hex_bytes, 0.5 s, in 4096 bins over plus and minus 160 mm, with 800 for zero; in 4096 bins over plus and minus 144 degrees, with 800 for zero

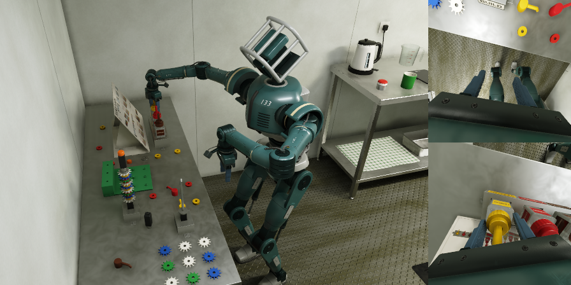R -357 1028 1905, 0 100 1, 64 1 -76, 57. L 46 967 1199, -1 100 0, -27 0 96, 60. Base. Camera 1157, 0 56 83, 100 0 0

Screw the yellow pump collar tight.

8087FF7FD801807803A35800800800800800800742800800800
